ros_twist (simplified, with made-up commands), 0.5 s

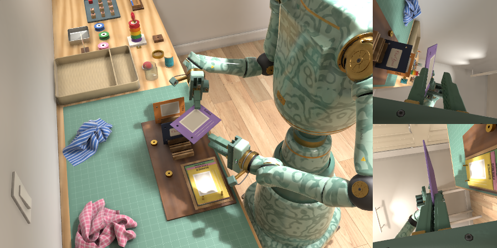R 422 -75 209, 24 95 -18, 5 -20 -98, 2. L 419 92 204, 58 -82 0, 0 0 100, 24. Base. Camera 678 912 1125, -15 -70 -70, -96 26 -5

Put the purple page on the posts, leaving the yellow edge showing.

right_twist: {linear: {x: -0.005, y: 0.013, z: -0.015}, angular: {x: 0.32, y: 0.10, z: 0.10}}
right_gripper: {position: 0.000}
left_twist: {linear: {x: -0.001, y: 0.001, z: 0.001}, angular: {x: 0.00, y: 0.00, z: 0.00}}
left_gripper: {position: 0.024}
cmd_vel: {linear: {x: 0.000, y: 0.000}, angular: {z: 0.000}}
